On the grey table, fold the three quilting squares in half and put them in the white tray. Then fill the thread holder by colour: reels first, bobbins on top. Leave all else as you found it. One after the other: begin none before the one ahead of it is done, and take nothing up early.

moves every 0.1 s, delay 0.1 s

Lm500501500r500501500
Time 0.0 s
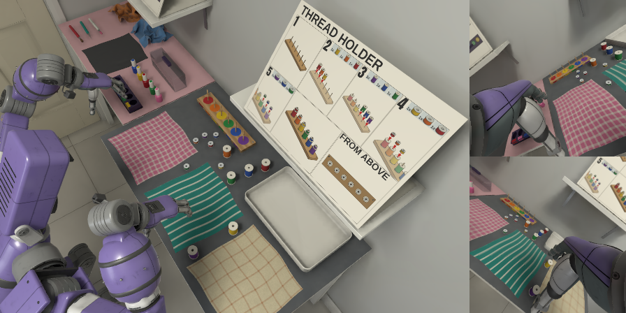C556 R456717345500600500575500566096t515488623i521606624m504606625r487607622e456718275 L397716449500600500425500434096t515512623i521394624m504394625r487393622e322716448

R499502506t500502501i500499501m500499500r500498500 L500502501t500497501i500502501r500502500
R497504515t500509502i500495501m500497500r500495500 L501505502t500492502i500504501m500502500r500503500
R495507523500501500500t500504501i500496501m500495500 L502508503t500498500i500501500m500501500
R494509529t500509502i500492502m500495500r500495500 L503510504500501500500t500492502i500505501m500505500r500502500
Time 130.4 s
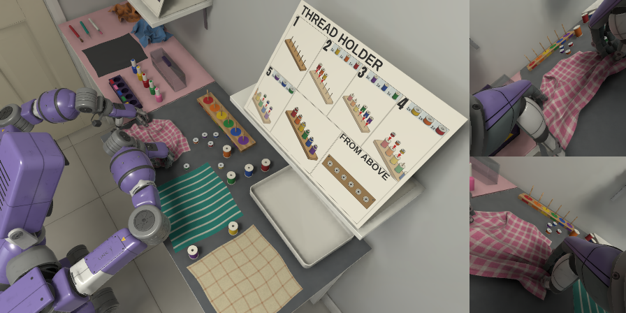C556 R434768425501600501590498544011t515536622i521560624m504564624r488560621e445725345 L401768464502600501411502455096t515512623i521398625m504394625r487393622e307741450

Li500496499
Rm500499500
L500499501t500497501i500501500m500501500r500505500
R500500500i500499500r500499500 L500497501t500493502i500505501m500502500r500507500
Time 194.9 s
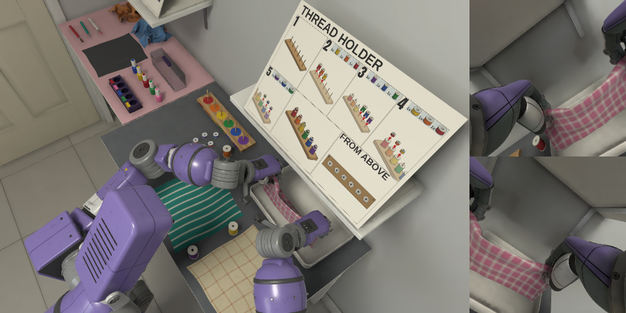C556 R556733346525596515581470551001t516542621i521557624m504558624r488555622e524722255 L531733386525596516419530449000t515458622i521444624m504443624r488446622e437724398

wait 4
R500505500500500501500 L500504500500500501500
R500509500 L500509500e499500501
R501514499499500502500 L501514500499500501500
R501516499 L501515500499500501500
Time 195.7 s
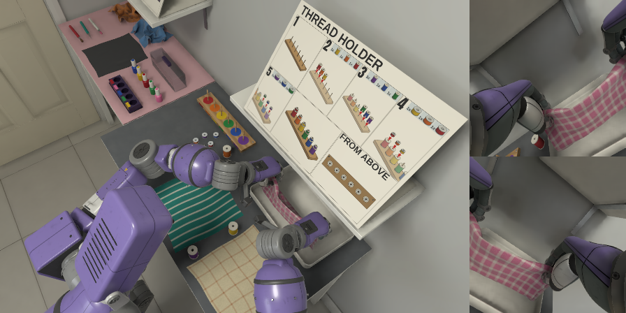C556 R556735346524596515581471551001t516542621i521557624m504558624r488555622e524723255 L531736386524596515419529448000t515458622i521444624m504443624r488446622e437724399

R501517500499500501500 L502517499499500502500
R501516500499500501500 L502516499499500502500
R503515501499500501500 L503516501
R505514503499500501500 L504514503499500501500
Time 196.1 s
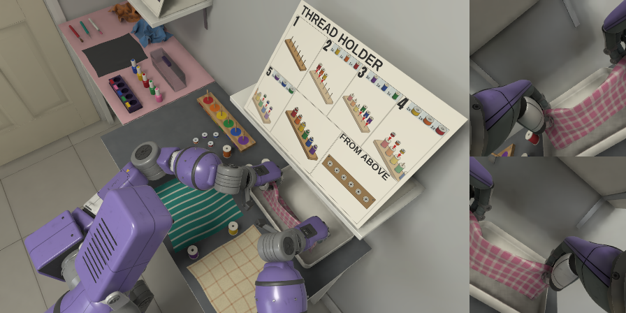C556 R557742346522597514581474552001t516542621i521557624m504558624r488555622e524726254 L532742386522597514419526448000t515458622i521444624m504443624r488446622e437727399

R507514505499500502500 L507514504
R508513506 L509513505499500501500
R509514506500500501500 L510513506
R510514506500500501500 L510514507500500501500
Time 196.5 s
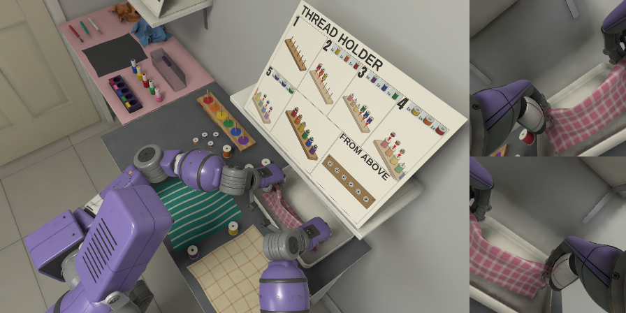C556 R560748348520597513582476552001t516542621i521557624m504558624r488555622e525728256 L535748388520597513418524448000t515458622i521444624m504443624r488446622e438730399

R512514507499500501500 L511514507500500501500
R512514507499500501500 L512514508499500501500
R512513508499500501500 L512513508499500501500
R513512508 L512513508499500502500
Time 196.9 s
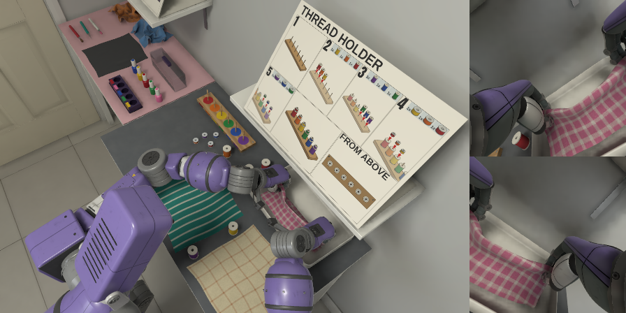C556 R565754351519598511582478552001t516542621i521557624m504558624r488555622e525730259 L539754391519598512418522447000t515458622i521444624m504443624r488446622e441733397

R513512508500500501500 L513512507
R512512507499500502500e500501509 L513511508499500501500e507501493
R512510507 L512510508
R512509508 L511509508499500501500
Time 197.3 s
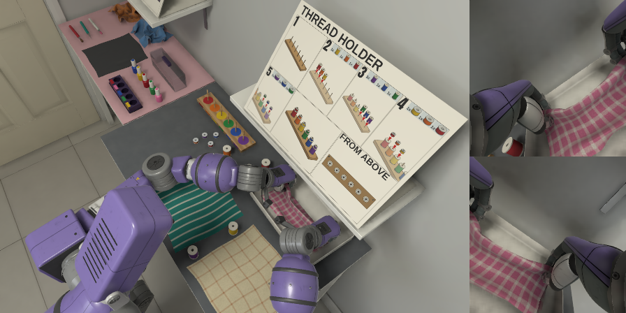C556 R570759354516598510583481553001t516542621i521557624m504558624r488555622e526732263 L545759394516598510417519447000t515458622i521444624m504443624r488446622e444735394

R511510507499500501500 L511510507
R510509507 L511508506499500501500
R509507506499500501500 L509507506
R509506505499500502500 L508506505499500501500
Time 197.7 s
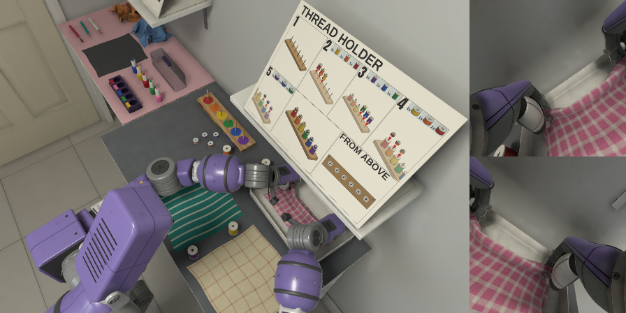C556 R574763357515598509583483553001t516542621i521557624m504558624r488555622e525733268 L549763397515598509417517447000t515458622i521444624m504443624r488446622e447735390

R508505505 L507506504499500502500
R507505504500500501500 L507505504
R505504503499500501500 L506503503500500501500
R504502502 L504502503
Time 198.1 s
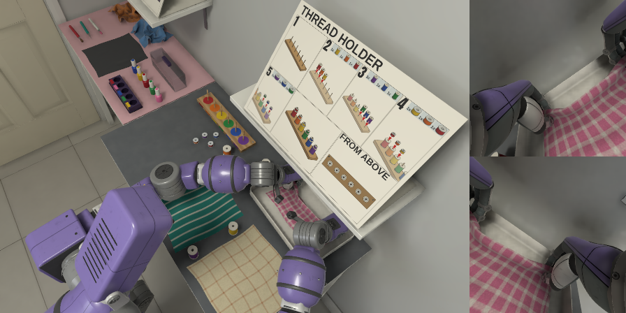C556 R577765359513599508583485553001t516542621i521557624m504558624r488555622e525734271 L552765399513599508417515447000t515458622i521445624m504443624r488446622e451736386

L502501501
hold
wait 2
R501500501t500502500i500498500r500501500 L501500501t501496499i500503499m500501500r500499500
Rt500496502i500502501m500502501r500505500 Lt500502501i500499500m500498501r500496500
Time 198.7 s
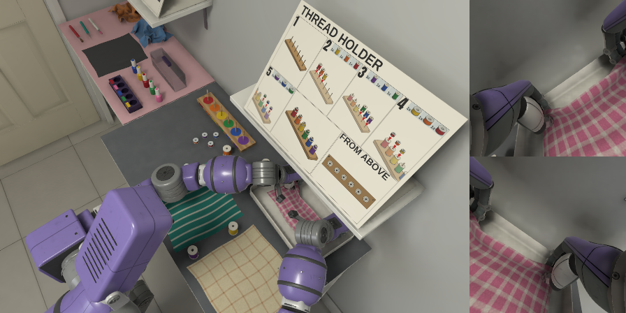C556 R578766359512599507583486553001t516542621i521557624m504558624r488555622e525734273 L553766399512599508417515447000t515458622i521445624m504443624r488446622e452735385

R501500501t499486502i500510501m500509501r500511500 L502500501t500513502i500490501m500491501r500489500
R502500501t499490502i500506501m500504501r500507500 L503500501t500509502i500494501m500496501r500493500
R503500502t499488501i500508501m500507500r500509500 L503499502t500512501i500491501m500493500r500491500
R504500503t500496500i500502500m500502500r500503500 L503499502t500504500i500497500m500498500r500496500
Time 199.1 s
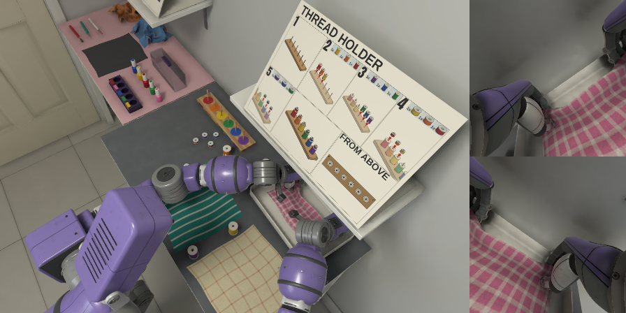C556 R579766360512599507583486553017t515532624i521564625m504564625r488564622e525734274 L553766400512599508417515447015t515467624i521438625m504437625r488438622e453735383

R504499502t500492500i500507500m500507500r500507500 L503499502t500508500i500493500m500493500r500492500
R503499502t500498500i500502500m500502500r500501500 L503499501t500502500i500498500m500498500r500498500
R502497501t500494500i500505500m500505500r500505500 L502498501t500507500i500494500m500494500r500494500
R501495501 L501496501
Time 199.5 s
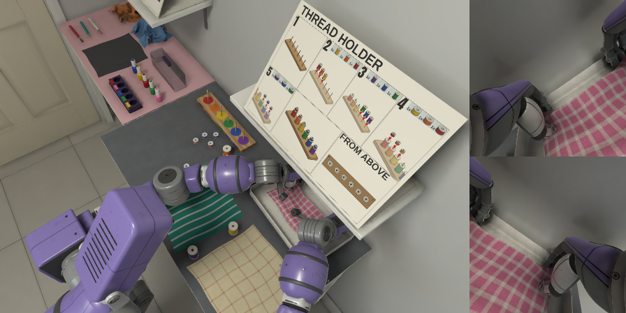C556 R580765361512599507583486553030t515525624i521569625m504570625r488570622e525734275 L555765401512599508417514447028t515474624i521432625m504432625r488431622e454735381

R501492500501500499500i500503500 L501492501500500499500
R500490500i500502500m500503500 L501489500501500499500i500498500m500498500
R500488500501500498500m500501500 L500487500501500498500
R499486500501500498500t500498500i500502500m500502500r500502500 L499486500501500498500t500502500i500498500m500498500r500498500
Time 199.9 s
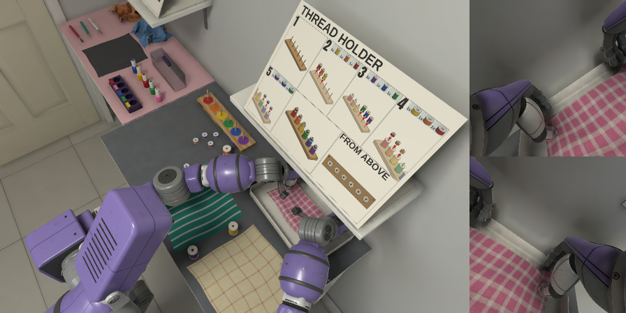C556 R581762361513599508583485553037t515521624i521572625m504573625r488573622e525732275 L555762401513599508417515447037t515479624i521428625m504427625r487427622e454733380

R497484498501500498500 L497484499501500498500
R494481496t500497500i500503500m500503500r500503500 L494482495t500503500i500497500m500497500r500497500
R490479493501500499500 L489479493501500499500
R487478492501500498500t500497500i500503500m500503500r500503499 L486478492501500499500t500503500i500497500m500497500r500497499e489490514
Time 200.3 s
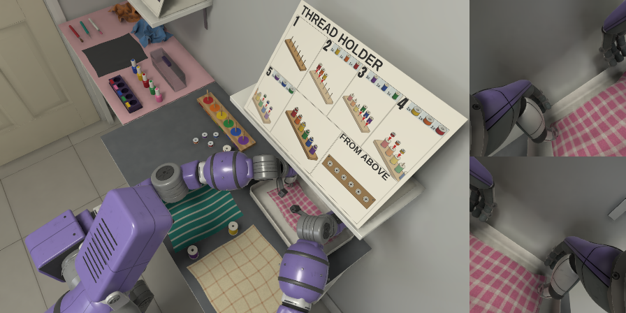C556 R579756360516598509583482553041t515519624i521575625m504575625r488575622e524730274 L554756400516598509417518447041t515481624i521425625m504425625r487425622e453731383

R487481492t500496500i500503500m500503500r500504500 L487482492501500499500t500504500i500497500m500496500r500496500e488490513
R489486493501500499500r500503500 L490486493501500499500r500497500
R494493496 L494493497
Ri500501500
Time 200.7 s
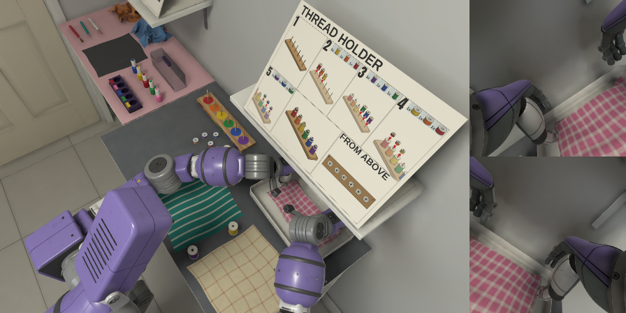C556 R574748357518598511582479553049t514515624i521578625m504579625r488580622e525727269 L549748397518598511417521448049t515485624i521422625m504421625r487421622e448727388

hold
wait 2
R500500500
L501500500
hold
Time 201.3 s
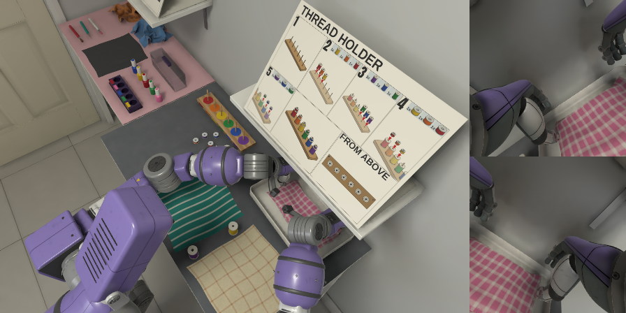C556 R574747357518598511582479553050t514514624i521579625m504579625r488580622e525727269 L548747397517598511417521448050t515486624i521421625m504420625r487420622e448727388

hold
hold
R490500501500500501500t501499500i500501500m500502500r500501500 L490499500t500501500i500498500m500499500r500499500
R479499502499501501500t501498500i500502500r500502500 L479499501499500501500t500502500i500497500m500498500r500498500
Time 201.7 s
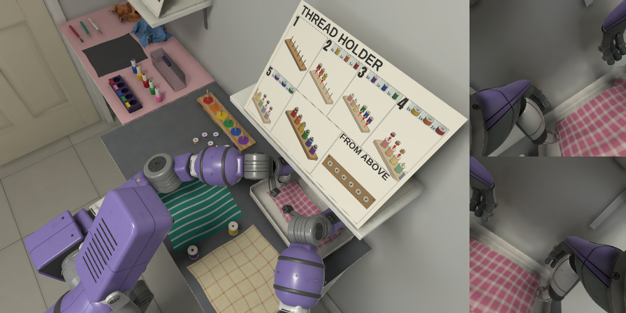C556 R574747357518598511582479553050t514514624i521579625m504579625r488580622e525727269 L548747397517598511417521448050t515486624i521421625m504420625r487420622e448727388

R468498503499501501500m500502500 L468499503r500498500
R462499504499500502500t500497500i500503500m500502500r500503500 L462500504499500502500t500503500i500498500m500498500r500497500
R456499504499500503500i500502500r500502500 L457500504498501503500
R451499505498500503500i500502500m500502500r500502500 L453500504498501503500i500498500m501498500r500498500
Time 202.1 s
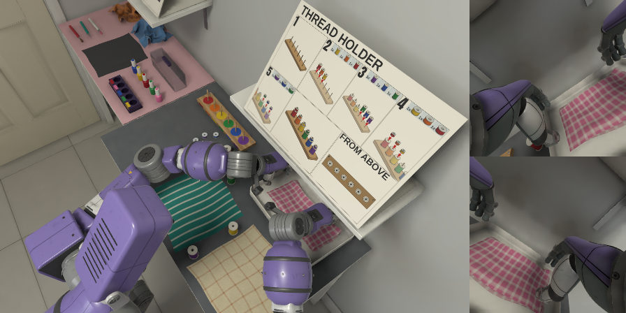C556 R559747358516598510583481552055t515512624i521582625m504582625r488583622e525726268 L534747398516598510417519447055t515488624i521418625m503418625r487417622e439729398

R449499505498500502500t500499500 L449499505498501503500e463503525
R448499505498501503500t500498500i500502500m500502500r500502500 L448499505498500503500t500502500i500498500m500498500r500498500e459500523
R448499505498501503500 L448499504498500503500
R448499505498500503500t500498500i500502500m500502500r500502500 L448500504498501503500i500498500
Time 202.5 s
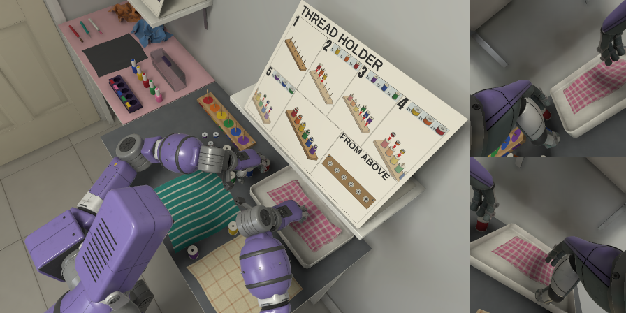C556 R537746360512599508584485552059t515510624i521584625m504584625r488585622e524723270 L513746399513599508416515448059t515490624i521416625m504416625r487415622e423730409

R451500505498500503500 L451501504498501504500m500499500r500499500
R455500504t500498500m500502500 L455500504498500504500t500502500m500498500r500498500
R458500504499500502500i500501500r500501500e493489518 L459500503498500503500
R460501504499500503500 L461501503498500503500i500499500
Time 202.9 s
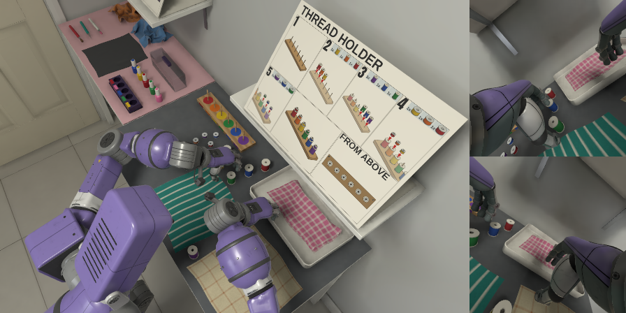C556 R517746361510599506585489552063t515508624i521585625m504586625r488586622e522720278 L493746401510599506415511448062t515492624i521415625m504414625r487414622e406732415

R459502504498500503500i500501500r500501500 L460502504e463499505
R460503504498500502500t500499500i500501500m500501500r500502500 L460503504499500503500t500501500i500498500m500499500r500499500e463499503
R461504504498499502500r500501500 L461504504498500503500
R462505504499499502500t500498500i500502500m500502500r500501500 L462506504t500502500m500499500r500499500
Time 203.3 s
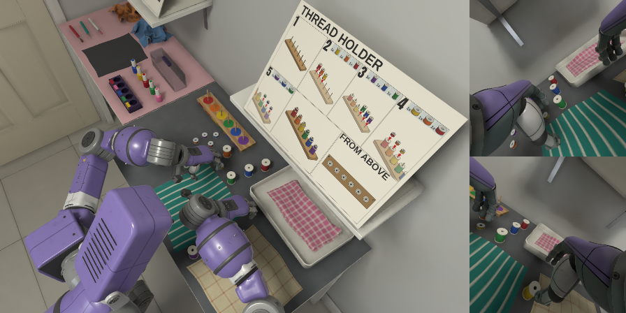C556 R500747363507600504585492552064t515507624i521586625m504587625r488588622e519716286 L476747402506600504415508448064t515493624i522413625m504413625r487413622e391732417

R466506503499500502500 L468506503499500502500m500499500
R470506503499500502500 L472506502499500502500
R476507502499500502500 L477506502499500502500
R483507502e493494509 L483507502
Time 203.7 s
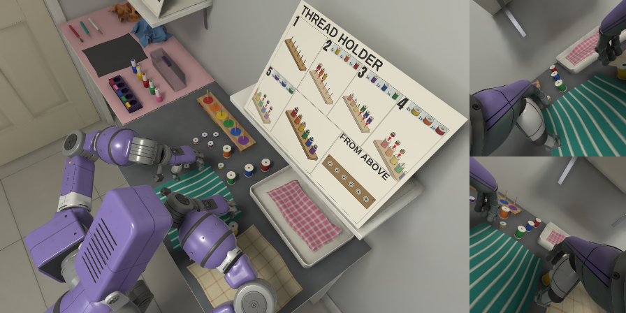C556 R486750364504600502585495552067t515506624i521588625m504588625r488588622e514714295 L462750403504600503415505447067t515494624i522413625m504412625r487412622e377734416

R490510501499500501500e495493504 L489509501499500501500
R494511500e498496501 L493512500
R495515500e500502502 L495515500
R495518501e500505504 L496518500
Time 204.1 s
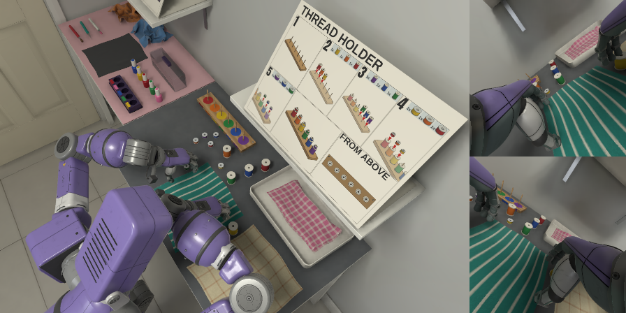C556 R481754364503600502585497552068t515506624i521588625m504588625r488588622e512713298 L458754403503600502415504447067t515494624i522413625m504412625r487412622e370736415

R496520501500500501500e501508504 L497519501
R497518500e502509503 L497518501500500501500
R498515500 L498515500
R499511500 L499511500
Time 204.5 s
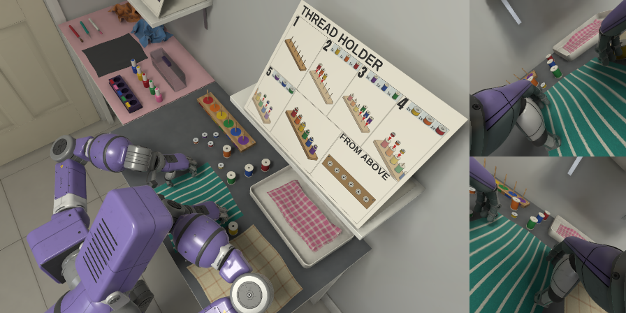C556 R480762364502600502585497552068t515506624i521588625m504588625r488588622e513715299 L456762403502600502415503447067t515494624i522413625m504412625r487412622e367738414

R500506500 L499506500
hold
R500500500
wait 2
R500502500 L500502500
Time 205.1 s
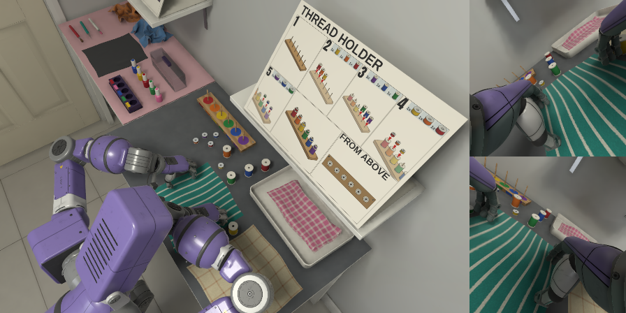C556 R480764364502600502585497552068t515506624i521588625m504588625r488588622e513717300 L456764403502600502415503447067t515494624i522413625m504412625r487412622e365739414

R500503500 L500504500
R500505500 L500505500
R500506500 L500506500
R500506500 L500506500
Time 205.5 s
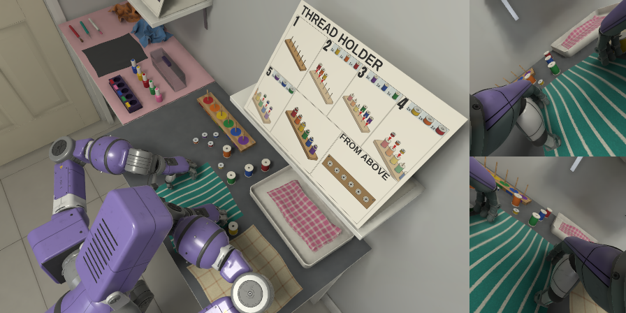C556 R480766364502600502585497552068t515506624i521588625m504588625r488588622e513718300 L456766403502600502415503447067t515494624i522413625m504412625r487412622e365739414

R500506500 L500506500
R500505500 L500504500
R500503500 L500503500
hold
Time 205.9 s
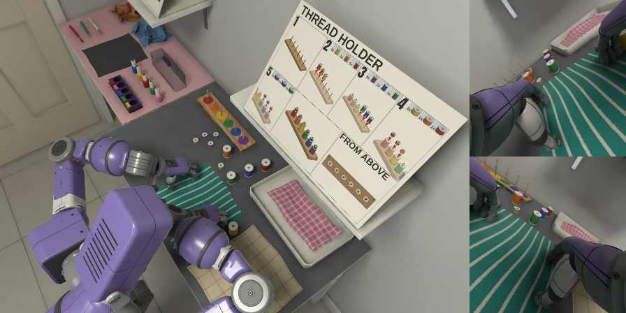C556 R480768365502600502585497552068t515505624i521588625m504588625r488588622e513719300 L456768403502600502415503447067t515494624i522413625m504412625r487412622e364740414

R500502500t500500501
Lt501500501
Rt501502500i500499500r500499500 Lt501499501i499501500m500501500r500501500
R501502500m500498500 L501502501t501498501
Ri500497500m500497500r500498500 Lt501497500i500502500m500503500r500502500
R502502501t500504500m500499500r500494500 L502502501t501496500i500503500m500501500r500506500
Rt501509500i499495500m500498500 L502502501t501491500i500505500m500501500
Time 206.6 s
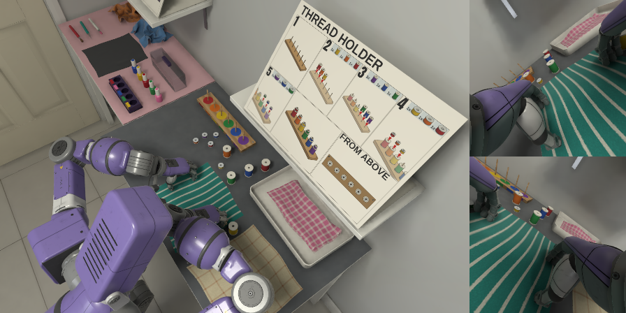C556 R480768365502600501585498552066t515506624i521587625m504587625r488587622e513719300 L456768404502600501415502447066t515495625i521414625m504414625r487413622e365740414

R503502502t500502500i500499500m501500500r500498500 L502502502500500499500t501486500i500507500m500503500r500504500
R504502502500500499500t501507500i500498500m500498500r500497500 L503502502t501489500i500504500m500502500r500502500
R504502502t501502500i500498500m500498500r500499500 L504502502t501486499i500505500m500504500r500503500
R504501502i500495500m500495500r500497500 L504502502t501490499i500503500r500504500
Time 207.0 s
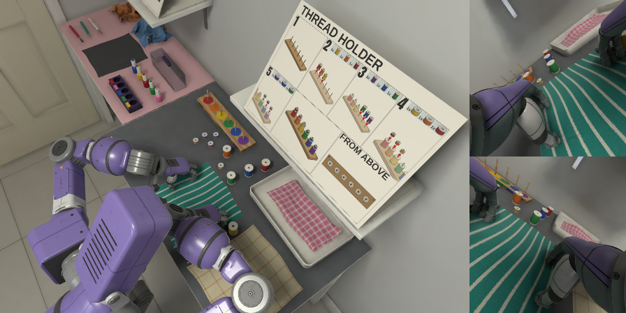C556 R480768365502600501585498552065t515504624i521584625m504586625r488582622e513719300 L456768404502600501415502447057t515491625i521420625m504416625r487419622e365740414

R504501502t500503501i500495500m500495500 L503502502t501487499i500505500m500505500r500504500
R504501502i500495500m500495500r500495500 L503502502t501491500m500504500r500505500e499498500
R504502502i500496500m500495500 L504502503501500499500t501488499i500506499m500505499r500505500e499497500
R504502502501500499500t500502500i500495500m500495500r500495500 L504502503t500491499i500504499m500504499r500505500
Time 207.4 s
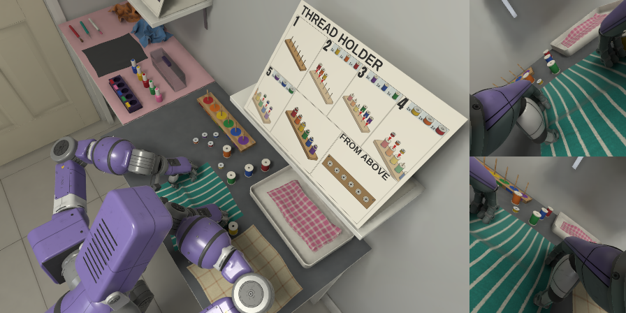C556 R481768366502600501585498552061t515503624i521578625m504580625r488578622e514719300 L457768404502600501415502447045t515484624i521425625m504421625r487424622e366740414

R504502502t500502500m500495500 L504502502t500488498i500505499m500505499r500504500
R504502502t500505500i500499500m500501500r500496500 L504502502t500493499i500502500m500503500r500503500
R504502502t500512501i500498500m500499500r500496500 L503502502t501492499i500504500m500504500r500503500
R503502502t500503500i500495500m500495500r500496500 L503501502t500495499i500502500r500503500
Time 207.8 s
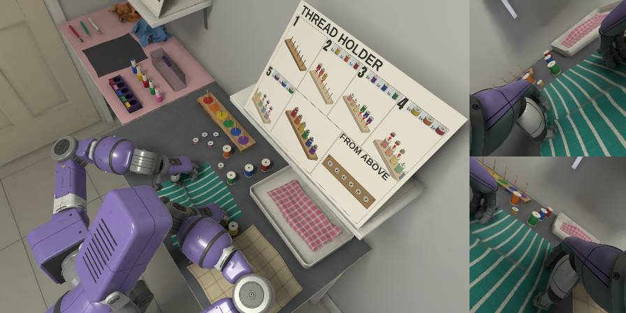C556 R482768366502600502585497552059t515500624i521573625m504575625r488573622e514719299 L459768405503600502415503447032t515476623i521431624m504427624r487429622e367740414

R503502502m500495500 L503501503t501492499i500504500m500503500r500503500
R504502502i500495500m500495500r500497500 L503501502t500496500i500502500m500502500r500503500
R504501502t500504500i499500500m500501500r500497500 L502501501t500495499i500504500m500503500r500503500
Rt501509501i500498500m500499500r500496500 L502501501500500499500t500498500i500502500r500503500
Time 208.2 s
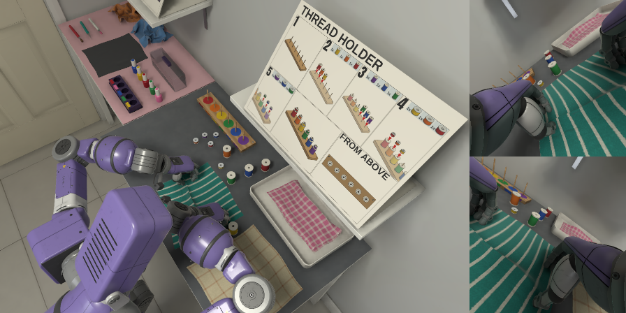C556 R483768367502600502585497553054t515500624i521568625m504570625r488569622e514720299 L460768406503600502415504447022t516470623i521435624m504430624r487433622e367740414

R503502502t500505500i500498500m500498500r500499500 L502501501t500494499i500504500m500503500r500503500
R502502501500500498500t500506501i500499500m500499500r500498500 L502501501t500494499m500503500
R502502501t501511500i500497499m500499499r500498500 Lt500493499i500504500m500503500r500502500
Rt500504500i501500500m500499500r500500499 Lt499507502i500496501m500501501r500497500
